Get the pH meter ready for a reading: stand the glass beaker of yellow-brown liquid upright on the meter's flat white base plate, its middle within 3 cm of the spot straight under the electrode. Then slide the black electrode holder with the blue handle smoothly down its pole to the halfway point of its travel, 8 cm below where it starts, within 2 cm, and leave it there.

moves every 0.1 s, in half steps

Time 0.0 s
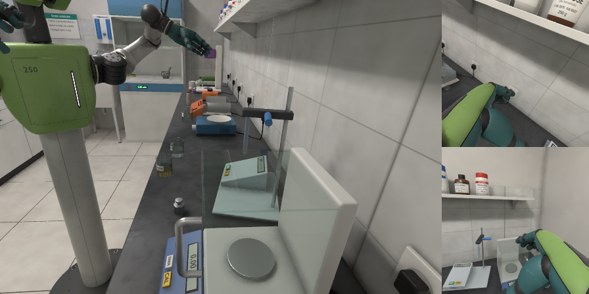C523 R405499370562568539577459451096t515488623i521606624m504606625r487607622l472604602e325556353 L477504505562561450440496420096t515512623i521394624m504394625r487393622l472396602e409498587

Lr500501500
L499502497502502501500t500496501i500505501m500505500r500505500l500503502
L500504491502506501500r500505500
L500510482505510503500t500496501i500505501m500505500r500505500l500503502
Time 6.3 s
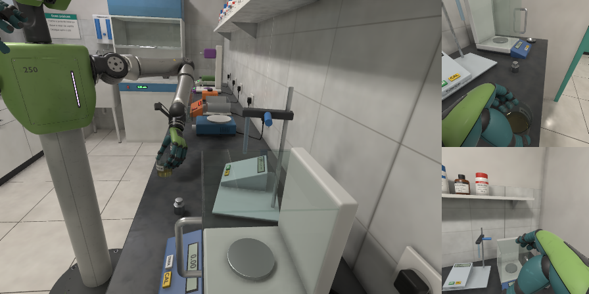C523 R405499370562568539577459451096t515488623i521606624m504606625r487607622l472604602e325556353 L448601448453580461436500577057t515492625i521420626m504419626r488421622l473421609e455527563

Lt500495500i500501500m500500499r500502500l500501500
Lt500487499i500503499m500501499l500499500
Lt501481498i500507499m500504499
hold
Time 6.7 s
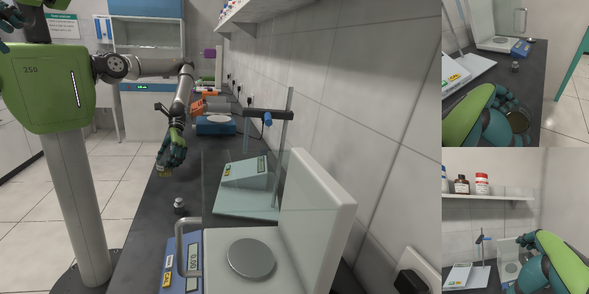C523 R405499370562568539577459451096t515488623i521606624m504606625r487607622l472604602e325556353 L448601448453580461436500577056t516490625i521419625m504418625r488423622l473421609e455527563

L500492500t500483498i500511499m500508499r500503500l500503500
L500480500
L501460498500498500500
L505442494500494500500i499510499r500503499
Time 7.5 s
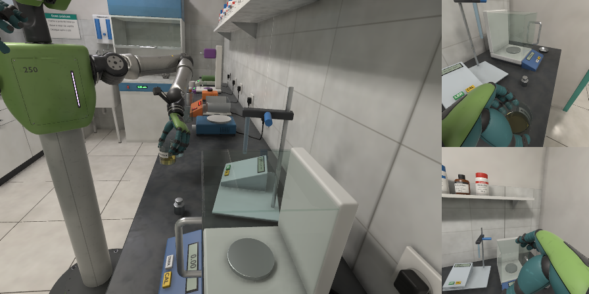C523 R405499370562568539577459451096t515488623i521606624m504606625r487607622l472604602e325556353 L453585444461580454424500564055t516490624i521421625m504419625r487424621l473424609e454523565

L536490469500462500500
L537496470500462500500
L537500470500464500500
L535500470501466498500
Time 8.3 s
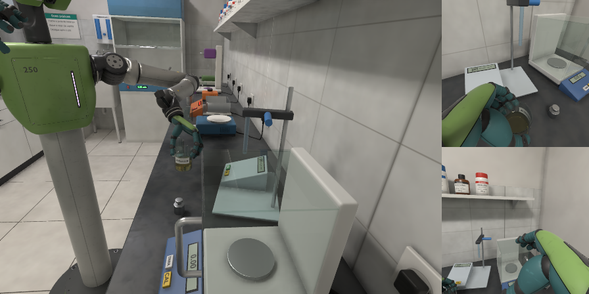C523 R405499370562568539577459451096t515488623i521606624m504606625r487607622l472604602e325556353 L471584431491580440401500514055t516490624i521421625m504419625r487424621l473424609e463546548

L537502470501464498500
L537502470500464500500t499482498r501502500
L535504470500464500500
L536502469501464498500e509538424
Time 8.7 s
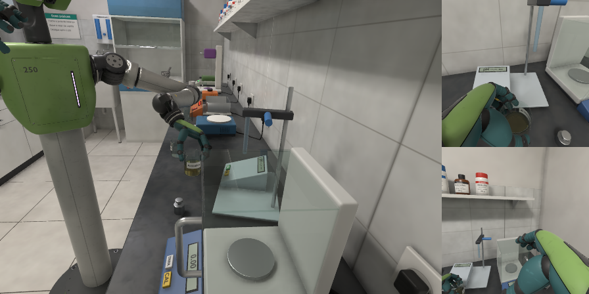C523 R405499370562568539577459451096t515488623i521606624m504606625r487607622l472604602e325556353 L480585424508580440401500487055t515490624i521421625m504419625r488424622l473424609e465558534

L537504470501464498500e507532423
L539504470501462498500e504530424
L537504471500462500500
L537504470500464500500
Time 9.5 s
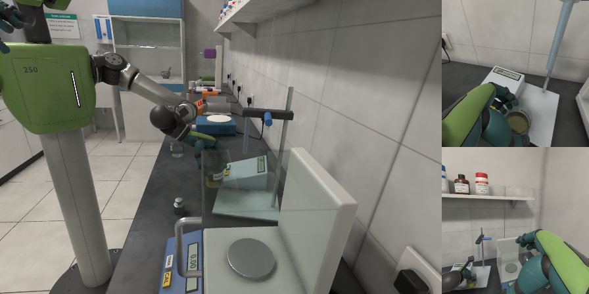C523 R405499370562568539577459451096t515488623i521606624m504606625r487607622l472604602e325556353 L498587412538580453423500436055t515490624i521421625m504419625r488424622l473424609e465568501

L536504473501466498500e492496427
L536504473501466498500e490492430
L531502478500470500500e488492438
L525502481498476499500
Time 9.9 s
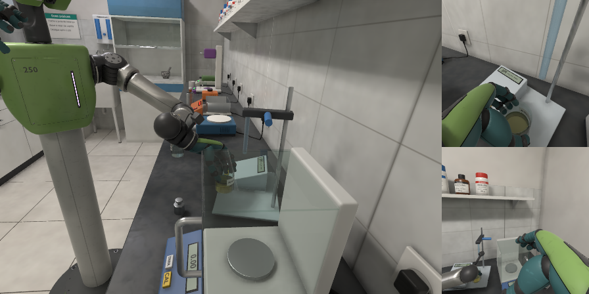C523 R405499370562568539577459451096t515488623i521606624m504606625r487607622l472604602e325556353 L506588406548580465441500419055t515490624i521421625m504419625r488424622l473424609e462567486

L517500488499484497500
L511500492501492498500
L504500496500496500500
hold
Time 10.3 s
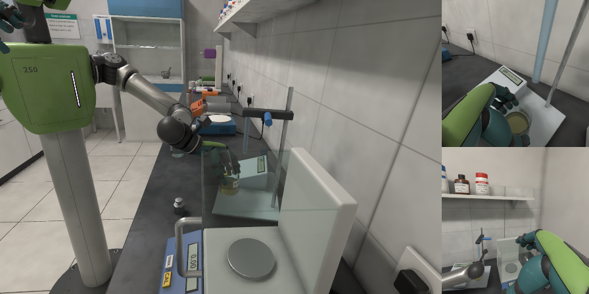C523 R405499370562568539577459451096t515488623i521606624m504606625r487607622l472604602e325556353 L509588405552580469448501415055t515490624i521421625m504419625r488424622l473424609e461566480

hold
L504502500t501482498
L511506496
L520512492
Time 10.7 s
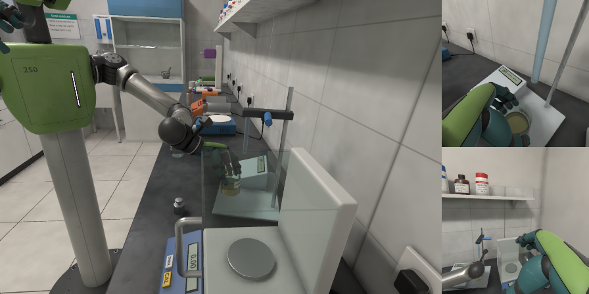C523 R405499370562568539577459451096t515488623i521606624m504606625r487607622l472604602e325556353 L510589404552580469448500414055t515490624i521421625m504419625r488424622l473424609e461566480

L528516489
L532520489
L529522490
L519522494498502499500
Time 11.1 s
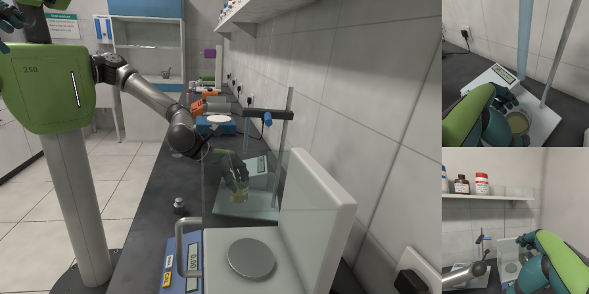C523 R405499370562568539577459451096t515488623i521606624m504606625r487607622l472604602e325556353 L516594402552580469448501414055t515490624i521421625m504419625r488424622l473424609e460566477

L509520496
L504516500500500500500
L500510500
L500506500
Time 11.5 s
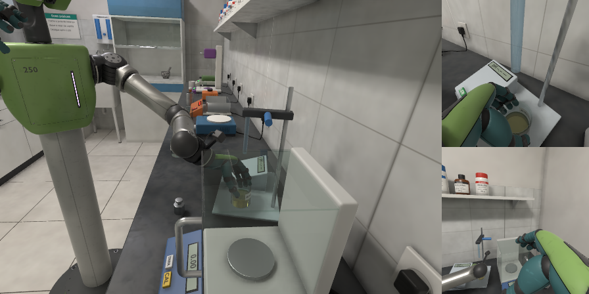C523 R405499370562568539577459451096t515488623i521606624m504606625r487607622l472604602e325556353 L518597401552580468448500415055t515490624i521421625m504419625r488424622l473424609e459567477

L500502500
hold
hold
Lt500491500i500505500m501503500r500501500
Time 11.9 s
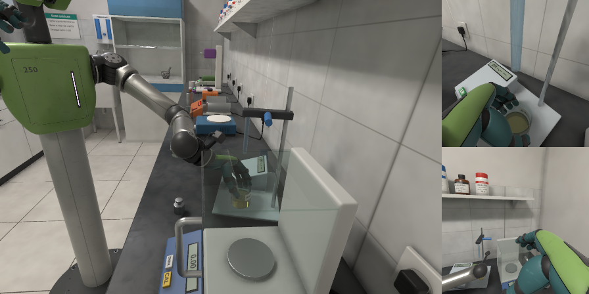C523 R405499370562568539577459451096t515488623i521606624m504606625r487607622l472604602e325556353 L518597401552580468448500415055t515490624i521421625m504419625r488424622l473424609e459567477

L500498500t499500500i500501500m500501500r500501500
L498496499t500501500i500499500m500499500r500499500l500499500
Lt500501500i500498500m500498500r500498500l500498500
Lt501501500i500497500m500497500r500497500l500497500
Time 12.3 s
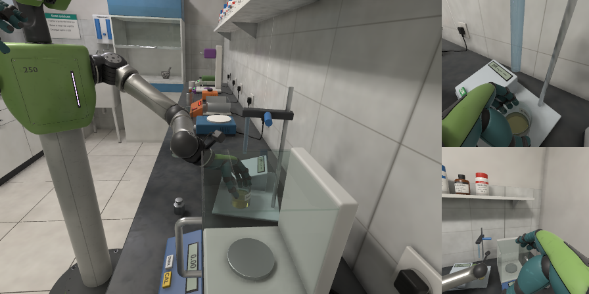C523 R405499370562568539577459451096t515488623i521606624m504606625r487607622l472604602e325556353 L517597401552580468448500415059t515493624i521419626m504418625r488423622l473423609e459567477

L498496499t500502500i500497500m500497500r500497500l500496500
L496494500t500507500i500490500m500492500r500487500l500487499
L491488504t500507500i500489500m500491500r500485500l500485498
L484478510t500505500l500488498e511492514
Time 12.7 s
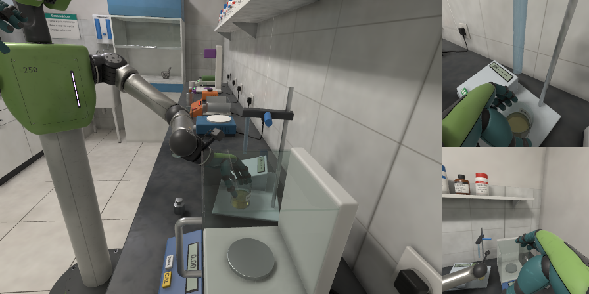C523 R405499370562568539577459451096t515488623i521606624m504606625r487607622l472604602e325556353 L516595402552580469448500415074t515498625i521410626m504410626r488411622l472410609e459567477

L476466513
L468452515503502499500
L462446513505506498500
L463448502508510497500
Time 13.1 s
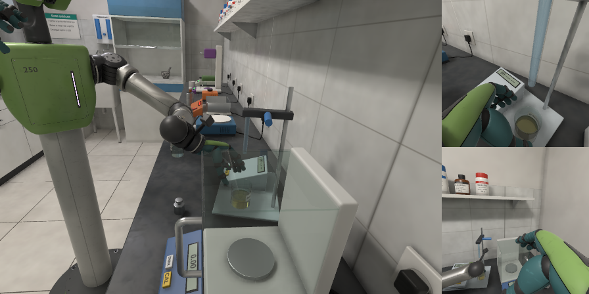C523 R405499370562568539577459451096t515488623i521606624m504606625r487607622l472604602e325556353 L510586404552580469446502416079t515500624i521406626m504407625r488406622l473407608e462565481

L469456491512512495500e512472495
L471460486514514494500e527432495
L474464480520516492500e529416490
L476466477522520491500e518426482
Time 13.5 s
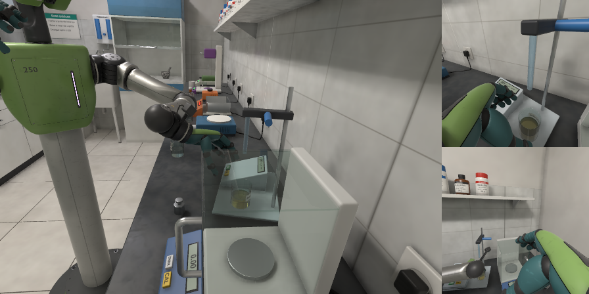C523 R405499370562568539577459451096t515488623i521606624m504606625r487607622l472604602e325556353 L503577402553580472438514423079t515500624i521406626m504407625r488406622l473407608e466553480

L475468470525522490500e507444477
L476470468525522490500e501460476
L476472463525524490500e497470474
L478474464522524491500e495474478
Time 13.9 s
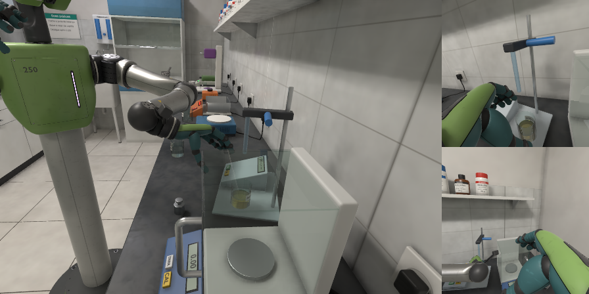C523 R405499370562568539577459451096t515488623i521606624m504606625r487607622l472604602e325556353 L498570395555581478427533440079t515500624i521406626m504407625r488406622l473407608e467543474

L479472465523524489500
L482470469523524489500
L486466471523524489500
L490462471523522489500
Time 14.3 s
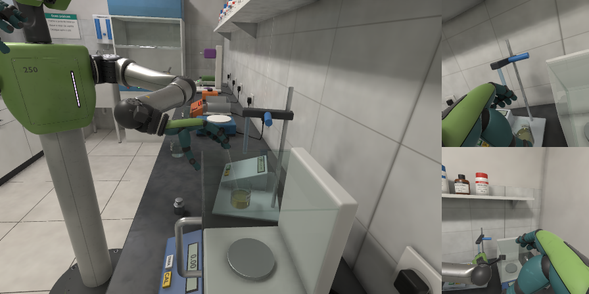C523 R405499370562568539577459451096t515488623i521606624m504606625r487607622l472604602e325556353 L494563388558580482422548461079t515500624i521406626m504407625r488406622l473407608e466537470

L497458474523522489500
L506452479523524489500
L523440485522524491500e508452511
L538430492522522491500e510446521
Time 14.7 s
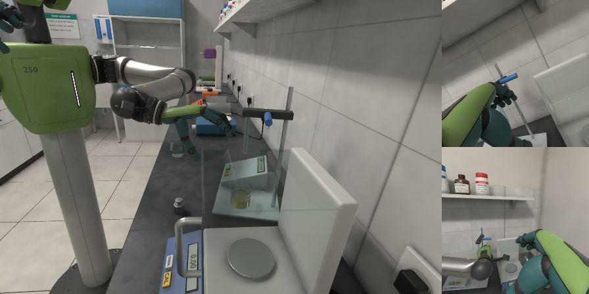C523 R405499370562568539577459451096t515488623i521606624m504606625r487607622l472604602e325556353 L495553383561578486421560485079t515500624i521406626m504407625r488406622l473407608e467529470

L553424502520520492500e513450531
L561424508517516493500e513466536
L562428511513514493500
L553438511510512494500
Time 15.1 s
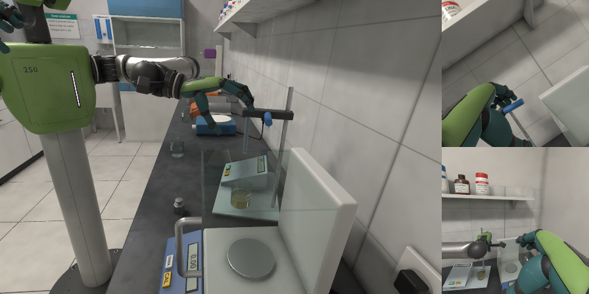C523 R405499370562568539577459451096t515488623i521606624m504606625r487607622l472604602e325556353 L508536384564576488424565503079t515500624i521406626m504407625r488406622l473407608e469520477

L543448508509510496500
L532460507508508497500
L522474504
L514484503501502498500
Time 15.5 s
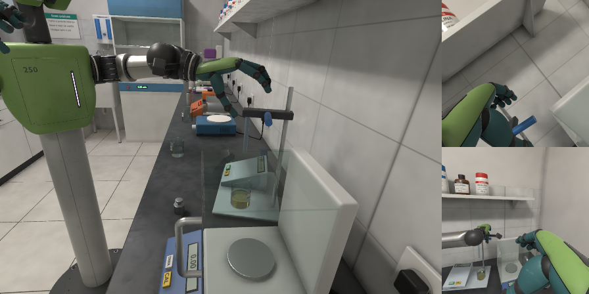C523 R405499370562568539577459451096t515488623i521606624m504606625r487607622l472604602e325556353 L515527386565575489426566512079t515500624i521406626m504407625r488406622l473407608e470517480

L506494501501502498500
L502498501
hold
hold
L503502499t500495500i500505500m500505500r500505500l500506501
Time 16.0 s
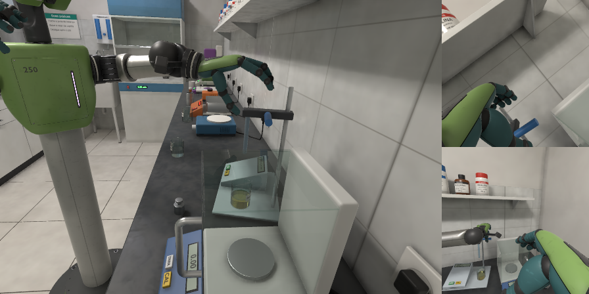C523 R405499370562568539577459451096t515488623i521606624m504606625r487607622l472604602e325556353 L516526386566575488426567513079t515500624i521406626m504407625r488406622l473407608e470516481

L505506498t500489500i500510500m500511500r500511500l500511501
L507512495t500488500i500511500m500512500r500512500l500512501
L510516494t500489500i500511500m500512500r500512500l500508499
L514520494500502500500t500490500i500511500m500511500r500511500l499502499
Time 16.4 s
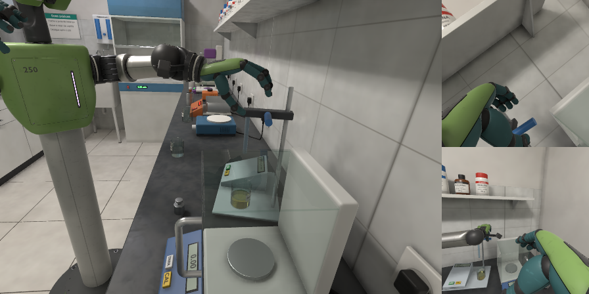C523 R405499370562568539577459451096t515488623i521606624m504606625r487607622l472604602e325556353 L518528385566575489426567513054t515488625i521418626m504420625r488419622l473421609e470518480

L520524492t500491500i500505500m500505500r500505500l500504500
L521524493501502503500t500497500i500506500m500504500r500504500l500504500e499504497
L520524492t500497500r500502500
L518522495
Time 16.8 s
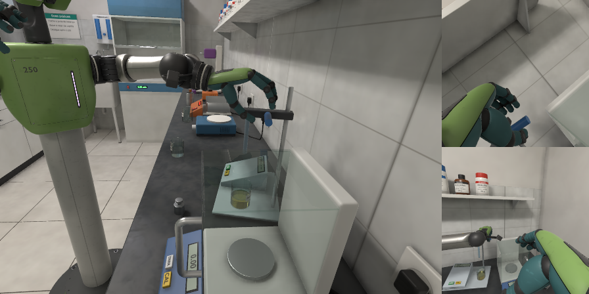C523 R405499370562568539577459451096t515488623i521606624m504606625r487607622l472604602e325556353 L522534383564575488426566514039t515481625i521427626m504427625r488426622l473425609e470519479

L515522496t500492498i500505499m500503499
L515518496t500499500i500501500m500501500
L513514497i500499500m500499500
L510510498m500499500
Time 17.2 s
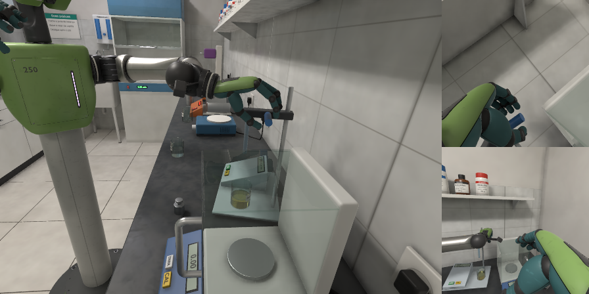C523 R405499370562568539577459451096t515488623i521606624m504606625r487607622l472604602e325556353 L525538382564576488426565514034t515478624i521429625m504428625r488427622l473425609e470521479

L505506498m500499500
L503504499
hold
hold
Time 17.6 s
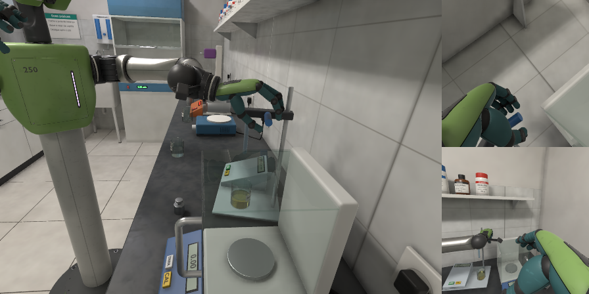C523 R405499370562568539577459451096t515488623i521606624m504606625r487607622l472604602e325556353 L526539382564575488426566514036t515479625i521428625m504428625r488427622l473425609e470522478

hold
Lt500494500i500506500m500505500r500506500l500505500
Lt500488500i500512500m500511500r500511500l500511500
Lt500487500i500513500m500512500r500512500l500512500
Lt500494500i500504500m500505500r500507500l500507500
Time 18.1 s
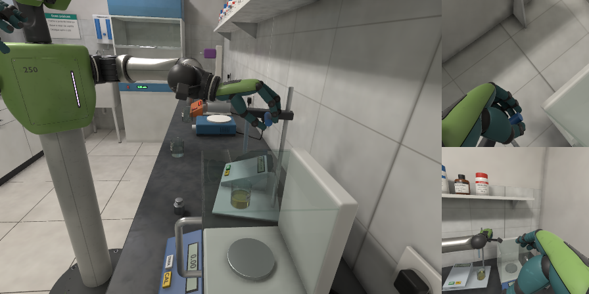C523 R405499370562568539577459451096t515488623i521606624m504606625r487607622l472604602e325556353 L526539382564575488426566514015t515469625i521439626m504438625r488438622l472436609e470522478

Lt500494498i500504499m500501499r500506500l500506500
Lt501486495i499508497m500502498
Lt502478492i499512496m500505498r500504499
Lt502479492i499511496r500505498
Lt502478492i499512496m500505499l500501500
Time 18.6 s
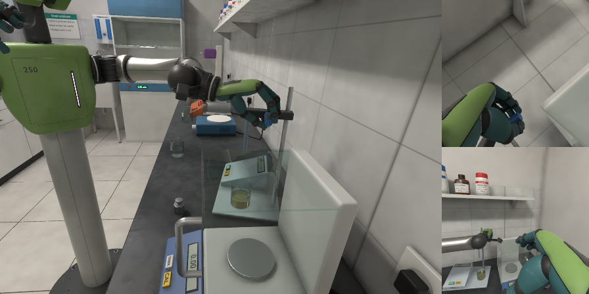C523 R405499370562568539577459451096t515488623i521606624m504606625r487607622l472604602e325556353 L526539382564576488426566514013t515467624i521440625m504439624r487440622l472441609e470522478

L500502500r501505498
L500508500l500501500
L500516500
L500524500500500500500
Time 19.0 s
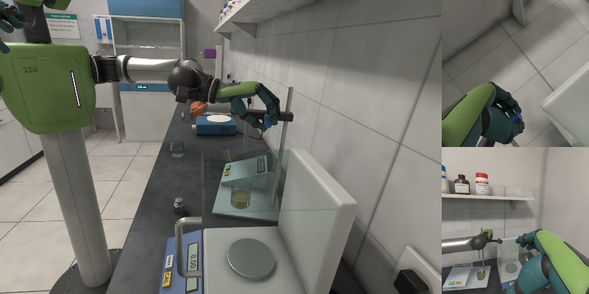C523 R405499370562568539577459451096t515488623i521606624m504606625r487607622l472604602e325556353 L526541382565575488426566514012t515466624i520439625m503439625r487440622l472442609e470523478

L500528500
L500532500
L500534500
L500532500e500508500
